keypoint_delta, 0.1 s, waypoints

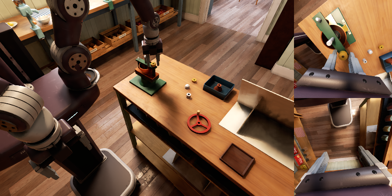R -240 428 171, 0 100 0, 66 0 75, 94. L -4 516 702, 1 100 0, 100 -1 8, 38. Base. Camera 693, -5 75 66, 100 7 0

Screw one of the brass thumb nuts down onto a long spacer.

R500500500499500499499500499 L500500500496500516503500484 B500500500
